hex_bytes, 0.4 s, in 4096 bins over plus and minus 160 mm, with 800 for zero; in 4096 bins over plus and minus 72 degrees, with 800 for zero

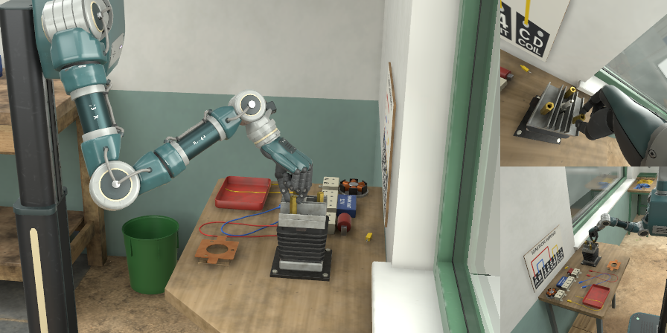R 96 647 1506, 0 100 -1, 94 0 -35, 1, tips 16 35 124, 16 59 125, 6 43 70, -10 40 62, -21 39 56. Base. Camera 829, 0 36 93, 100 0 0

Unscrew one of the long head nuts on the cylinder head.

8058068087FC7FD268FFF80B8387E280F7DF7EA8018027DE8028057D97F98067E0800800800
